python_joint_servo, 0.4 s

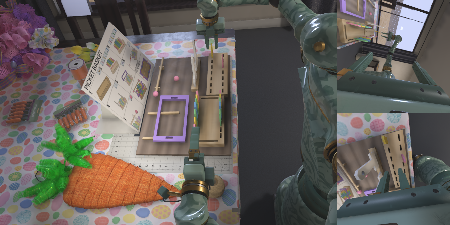R joints 103 79 -76 103 -132 126 -110, 472 -449 161, 0 0 -100, -100 0 0, 24. L joints 93 71 -76 110 -22 60 -11, 484 159 304, 0 -100 0, 1 0 100, 110. Torso joints 195. Base. Camera 390 654 1011, 20 -64 -74, -98 -11 -16
right.servo_j([1.790, 1.374, -1.331, 1.803, -2.304, 2.195, -1.911])
right.gripper.move(0.024)
left.servo_j([1.620, 1.232, -1.332, 1.926, -0.383, 1.043, -0.193])
left.gripper.move(0.110)
torso.move(0.195)
base.move(0.000, 0.000, 0.000)

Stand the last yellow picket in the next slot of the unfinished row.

right.servo_j([1.780, 1.403, -1.353, 1.571, -2.329, 2.150, -2.149])
